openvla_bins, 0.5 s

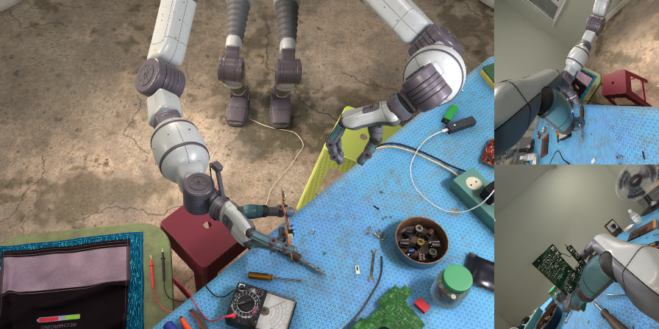R 98 156 1401, 99 10 6, -2 64 -77, 69, tips 21 -5 154, 21 119 155, 8 49 133. L 254 -21 1438, -13 81 57, 98 19 -6, 31, tips 22 -32 153, 30 -84 155, 5 -84 154. Camera 1397, 0 -56 -83

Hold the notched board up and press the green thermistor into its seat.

86 151 103 139 148 139 116 128 128 128 128 128 128 128 128 128 133 128 128 123 130 132 67 128 128 128 128 128 128 128 128 128
